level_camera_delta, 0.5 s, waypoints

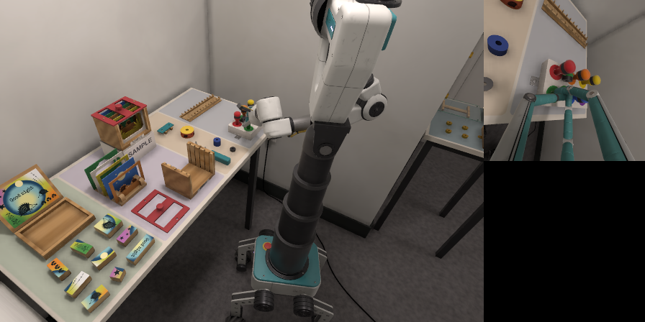R 63 712 1036, -17 67 72, 74 -40 55, 15, tips 0 6 195, -2 -17 194, 18 0 192. Base. Camera 1595, 3 68 74, 100 -4 0

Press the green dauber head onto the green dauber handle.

R497457507500500500532t500464504i528530506m457515508 B500499500
